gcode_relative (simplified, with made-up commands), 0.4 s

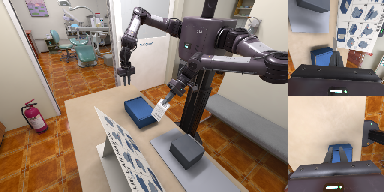R 544 -161 182, 0 0 -100, -100 2 0, 20. L 473 171 208, 71 -1 -70, 70 -2 71, 0. Base. Camera 880 582 635, -45 -69 -57, -85 53 2

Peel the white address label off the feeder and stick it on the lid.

T1 G91 G1 X0.1 Y-0.9 Z-0.1
T2 G91 G1 X26.9 Y-98.5 Z-4.8 A0.0 B0.0 C-0.3 S0.0
